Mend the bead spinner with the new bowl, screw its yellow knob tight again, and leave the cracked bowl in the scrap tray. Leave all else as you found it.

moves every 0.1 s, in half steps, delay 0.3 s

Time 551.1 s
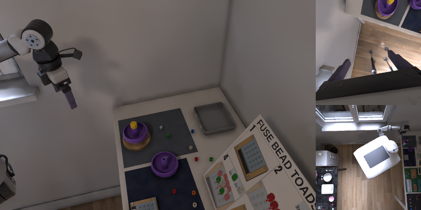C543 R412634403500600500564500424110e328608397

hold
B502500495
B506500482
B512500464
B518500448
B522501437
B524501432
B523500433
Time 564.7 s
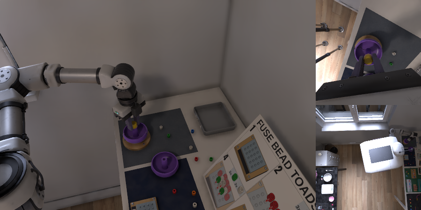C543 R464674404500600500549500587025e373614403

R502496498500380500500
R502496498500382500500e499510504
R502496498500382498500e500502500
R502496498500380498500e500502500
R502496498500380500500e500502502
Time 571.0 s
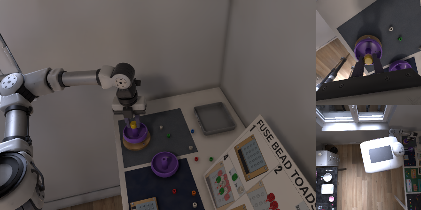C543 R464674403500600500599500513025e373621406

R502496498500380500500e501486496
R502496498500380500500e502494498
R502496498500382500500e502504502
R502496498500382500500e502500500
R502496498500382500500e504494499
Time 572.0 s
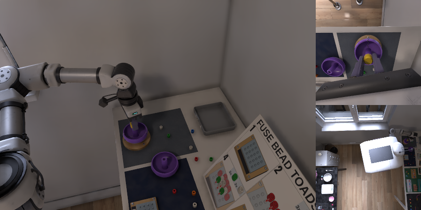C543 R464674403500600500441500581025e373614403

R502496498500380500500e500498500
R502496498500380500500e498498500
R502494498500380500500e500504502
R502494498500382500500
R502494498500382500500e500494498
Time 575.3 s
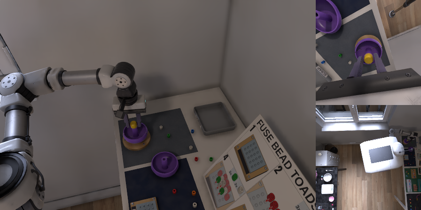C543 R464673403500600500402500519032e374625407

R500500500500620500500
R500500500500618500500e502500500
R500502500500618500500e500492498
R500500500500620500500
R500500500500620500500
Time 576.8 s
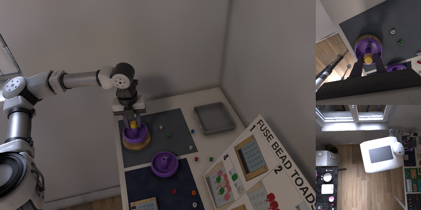C543 R464673403501600500599499484032e374629408

R500502502500610500500
R500502500500596500488
R500500498500560500500
R500500500500518500500
R500500500502466500500
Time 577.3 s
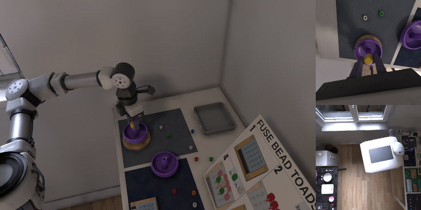C543 R464673404500600500540500409032e375633409

R500500500500426500500
R500500500500398500500
R500500500500386500492
R500500500500382500500
R500498500500382500500
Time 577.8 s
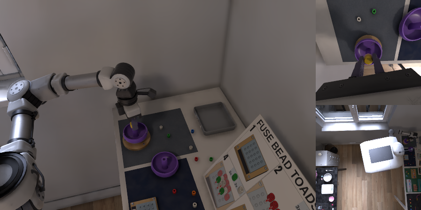C543 R464673403501600500554500416025e375631408

R500498500500382500500
R500498500500380500500e496460489
R500498500500380500500
R502498498500380500500
R502498498500382500500
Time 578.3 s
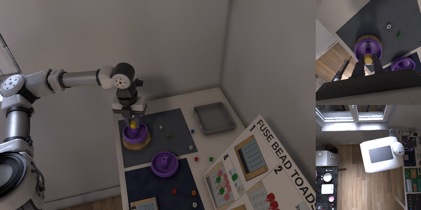C543 R464673403500600500600500502025e373622406

R502498498500382500500
R500498500500382500500e501488496
R500498500500380500500
R502498500500380500500e499510504
R502496498500380500500
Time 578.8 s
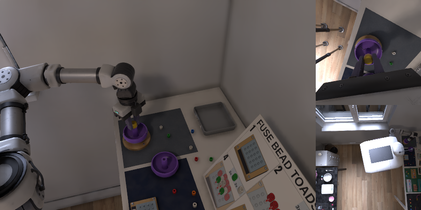C543 R464673404500600500549500587025e373614403

R502496498500382500500e500504502
R502496498500382498500e500500500
R502496500500380498500e499512504
R502496500500380500500e500504502
R502496500500380500500
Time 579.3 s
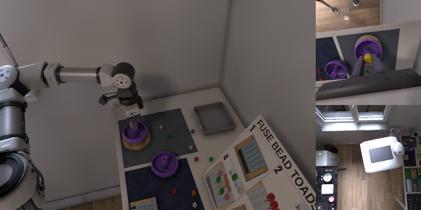C543 R464673403500600500450500587025e373614404

R502496498500382500500e500498500
R502496498500382500500e500498500
R502496498500382500500e500506502
R502496500502380500500e500498500
R502494500500382500500
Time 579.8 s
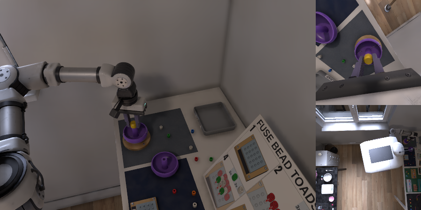C543 R464673403500600500400500501025e373614404

R502494498500388500500
R502494498500402500500
R502494498500440500500
R502494498500476500500
hold
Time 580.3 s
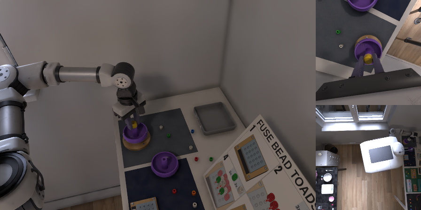C543 R464673403500600500445500416025e373609402

hold
R500500500500500500500
hold
hold
hold
R500500500500500500500
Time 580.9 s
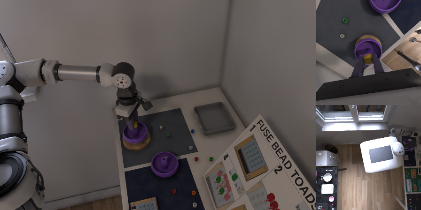C543 R464673403500600500462500408025e374608401

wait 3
R500500500500500500510
R500498500500502500507e499508504
R502496498500510500500e500524510
R502496498500540500500e499544518
R500498500500574500500
R500500502500600500500
R500502500500612500500
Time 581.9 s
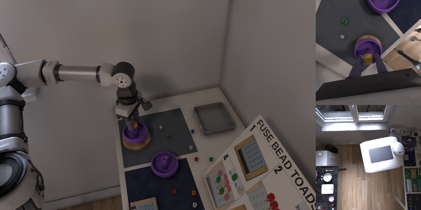C543 R464673403500600500452500412032e374612403

R500502500500618500500e501526508
R500500500500620500500
R500500500500620500500
R500500500500618500500
R500502500500618500500
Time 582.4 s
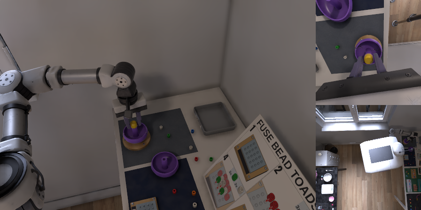C543 R464673403500600500401500488032e374621406

R500502500500618500500
R500500500500620500500e501524506
R500500500500620500500e501516504
R500500500500620500500e496488497
R500502500500618500500
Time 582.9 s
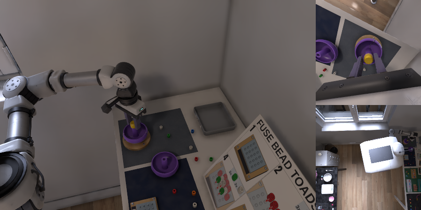C543 R464673403500600500439500579032e375628408

R498500500500618500500e500504500
R500500500498618500500e498494498
R500500500500620500500
R500500500500618500500
R500500500500620500500e502500500
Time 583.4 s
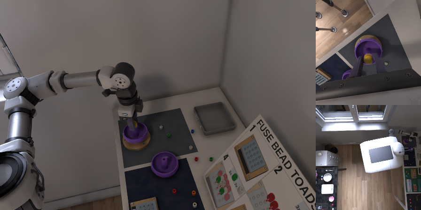C543 R464673403500600500537500593032e374628408

R500500500500618500500e496488497
R500500500500618500500
R500502500500618500500e502500500
R502502500500620500500e500492498
R498500500500620500500
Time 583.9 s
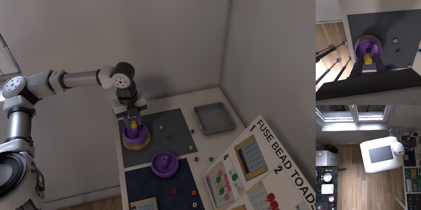C543 R464673403500600500599500516032e374628408

R498500500500620500500e502512502
R500500502500618500500e500492498
R500500500500610500500
R500500500500596500488
R502500500500560500500
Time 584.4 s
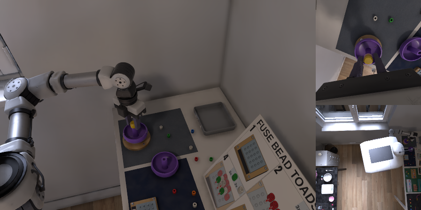C543 R464673403500600500564500423032e374628408

R500500500500518500500
R500500500500466500500
R500500500500428500500
R500498500500402500500
R500498500500390500492e496462491
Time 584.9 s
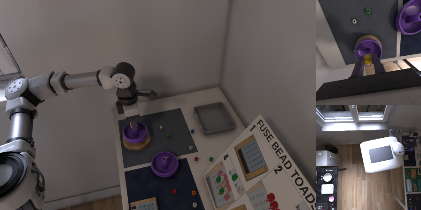C543 R464673403500600500532500405025e375629408

R500498498500386500500
R500498498500386500500
R500498498500386500500
R500496498500386500500
R500496498500386500500
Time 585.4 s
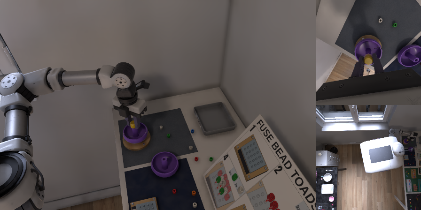C543 R464673404500600500595500469025e373621406

R500496498500386500500e501478492
R502496498500386500500e501490496
R502496498500386500500e500494498
R502496498500384500500e502504502
R502494498500384500500
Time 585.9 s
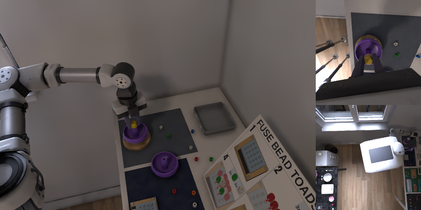C543 R464673404500600500578500563025e373615404

R502494498500386500500e500498500
R502494498500386500500e500498500
R502494498500386500500e500498500
R502494498500386500500e502504502
R502494500500394500500
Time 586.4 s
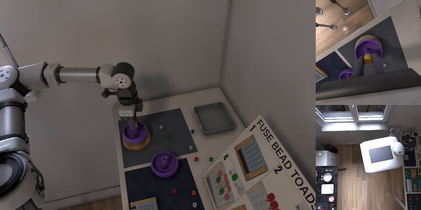C543 R464673403500600500490500599025e373614404

R502494500500408500500e500500500
R500498500502442500500
R500500500500476500500
R500500500
hold
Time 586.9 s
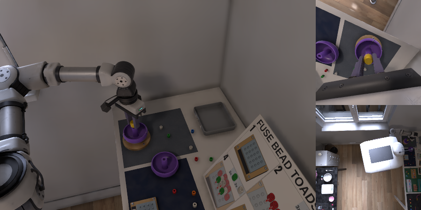C543 R464672403500600500420500560025e373614403

hold
R500492500
R502484500
R505476505500508500500
R510474512500516500500
R516482523500524500500
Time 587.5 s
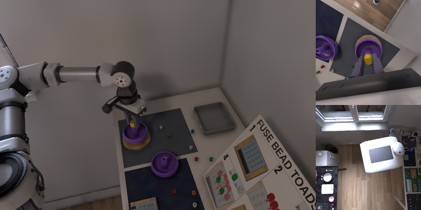C543 R464671403500600500419500559025e373613403

R523494531500530500500
R531502542500536500500
R537504552502540500500
R541504556500540498500
R541504556500540498500
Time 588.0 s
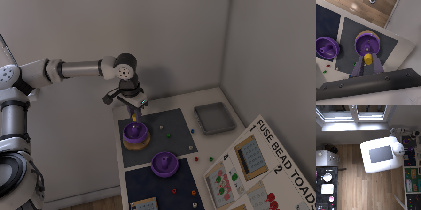C543 R468667408500600499431500573025e379615405

R537508552500540500500
R534514545502542500500
R528524538502542500500
R523532533500540498500
R516544523500540498500
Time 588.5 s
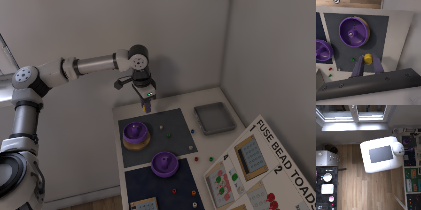C543 R478669422500600499461500592025e390620409

R512554514500540500500
R505564507500540500500
R502566502500540500500
R500562500500536500500
R500552500500530500500
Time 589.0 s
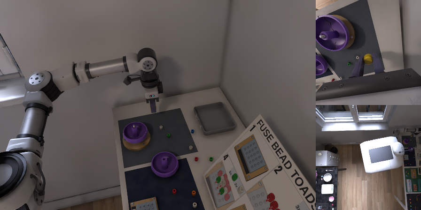C543 R482679428500600500496500600025e394628411

R500540500500518500500
R500528500
R500514500500502498500
R500508500
R500508500500500500500
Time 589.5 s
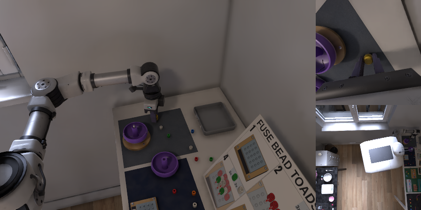C543 R482693428500600500521500598025e393634412

hold
hold
R500502500
hold
hold
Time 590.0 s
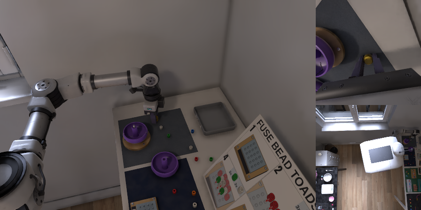C543 R482693428500600500521500598025e393634412

hold
R500500500
hold
hold
hold
R500500500500500500515
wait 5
R500496500
R500484500
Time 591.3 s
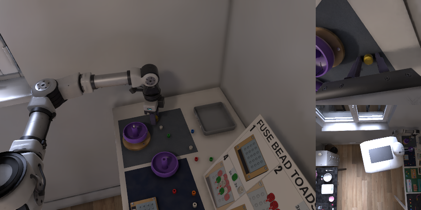C543 R482693428500600500521500598040e393634412

R500470500500502500500
R500460500500514502500
R500458500502526502500
R500458500502534502500
R500458500502538502500
R498460500500540502500
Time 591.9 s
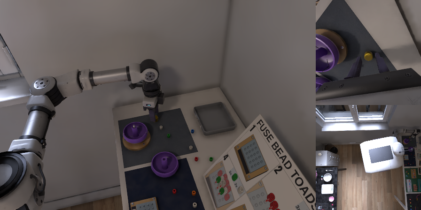C543 R482685428499600500530500595040e394631411

R498460500502538502500
R496460497502538502500
R495462493502538502500
R492468490502538502500
R488472486502538502500
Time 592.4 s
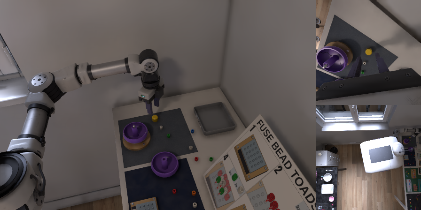C543 R482675428498600502559499581040e395626411

R487478483502538502500
R487484483504538503500
R483492481504538503500
R482494476502538502500
R478496474502538500500
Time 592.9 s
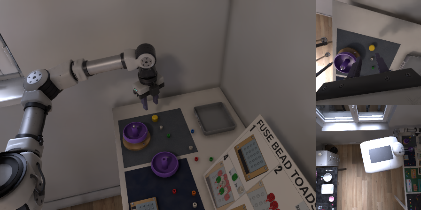C543 R479668425497600505583500556040e392623410

R477498471502538500500
R477500469502538500500
R477500467502538502500
R476500467504538501500
R476500467504538501500
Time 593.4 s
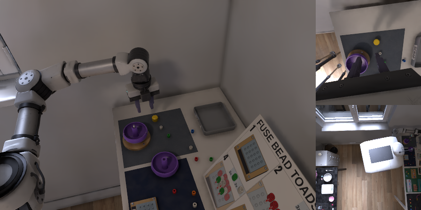C543 R474668418498600508597499526040e385623409

R476500467502538500500e467488490
R477500467502538500500e468476486
R480502474502538500500e470484488
R484504477502538500500
R487512479502538500500
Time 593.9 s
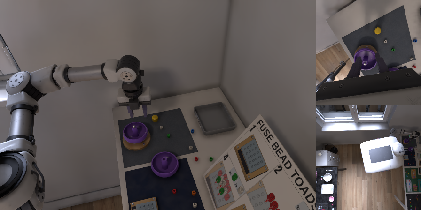C543 R468668410501599511600500492040e377621407

R487518481502538498500
R490526486502538498500
R494534491502536498500
R499538496502528500500
R500536498502520500500
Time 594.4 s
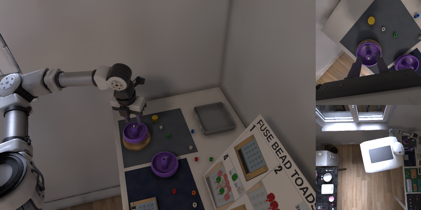C543 R465671404506599513591500459040e372625406

R500536500
R500534500500504500500
R500522500
hold
hold
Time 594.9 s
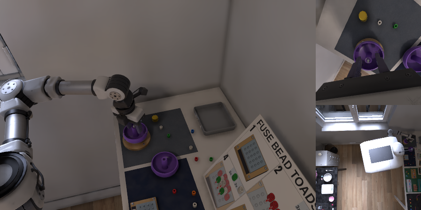C543 R464680404508599513584500446040e370631407

R500500500500500500477
hold
hold
hold
hold
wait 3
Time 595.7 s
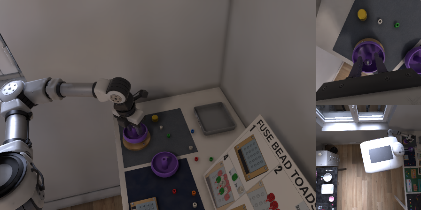C543 R464681404508599513584500445022e370631407

R500500500500500500493
R500500500500500500504
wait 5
R500486500
R500470500
R500450500
R500438500
R500432500
R502436500
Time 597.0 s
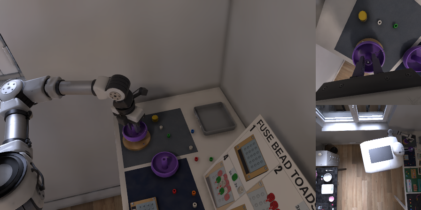C543 R464676404508599513584500445021e370628406

R512446502500502500500
R529462507500506500500
R558484515500508500500
R585504524500510500500
R602516529500510500500
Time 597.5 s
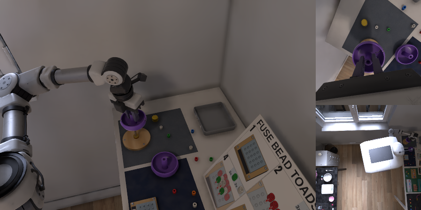C543 R467661404508599513583500444021e374621406

R610518530500512498500
R612518531500512498500
R613518529500512498500
R612518531500512498500
R612518531500512498500
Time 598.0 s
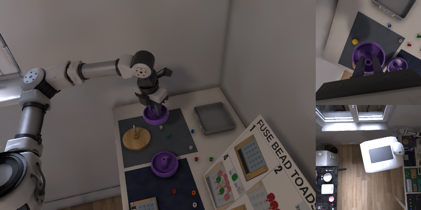C543 R491664411509599511577500436021e397622410

R612518531502512498500
R613518529502510498500
R612518531502510500500
R610518530500512500500
R603522527500512498500
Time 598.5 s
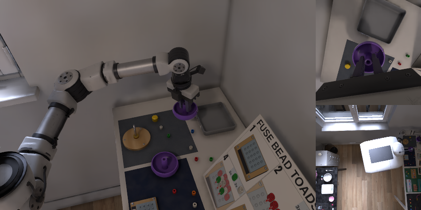C543 R520668419510599510570500429021e424625407

R587528524500510498500
R556532516
R527532509
R507524505502500498500
hold
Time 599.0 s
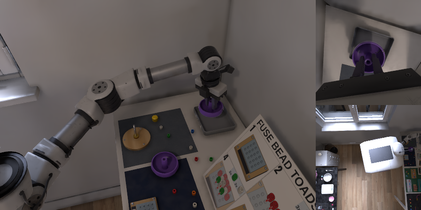C543 R543674425511599509564500423021e450629395

R500506500
hold
R500502500
hold
hold
